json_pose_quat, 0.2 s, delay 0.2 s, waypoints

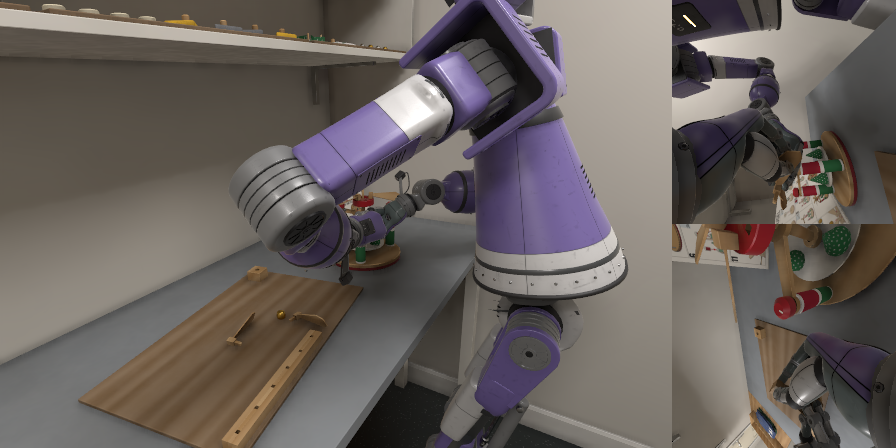R 347 -14 177, 41 89 17, 42 -2 -91, 0, tips 15 35 124, 16 57 125, 6 44 64, -10 42 57. L 299 21 162, 65 -63 -43, 60 77 -22, 1, tips 15 -38 124, 24 -54 125, 6 -53 126, -10 -43 56. Base. Camera -139 780 501, 53 -78 -33, -84 -55 -4
{"right": {"position": [0.347, -0.014, 0.177], "rotation": [0.699, -0.644, 0.009, -0.311], "gripper": 0.000, "thumb": [0.015, 0.035, 0.124], "index": [0.016, 0.057, 0.125], "middle": [0.006, 0.044, 0.064], "ring": [-0.010, 0.042, 0.057]}, "left": {"position": [0.299, 0.021, 0.162], "rotation": [0.467, 0.222, 0.816, -0.260], "gripper": 0.001, "thumb": [0.015, -0.038, 0.124], "index": [0.024, -0.054, 0.125], "middle": [0.006, -0.053, 0.126], "ring": [-0.010, -0.043, 0.056]}, "base": [0.000, 0.000, 0.000]}

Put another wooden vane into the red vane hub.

{"right": {"thumb": [0.016, 0.046, 0.121], "index": [0.018, 0.047, 0.122], "ring": [-0.010, 0.042, 0.056]}, "left": {"position": [0.299, 0.022, 0.163], "gripper": 0.012, "thumb": [0.015, -0.032, 0.124], "index": [0.024, -0.061, 0.125], "middle": [0.006, -0.061, 0.126], "ring": [-0.010, -0.042, 0.059]}}
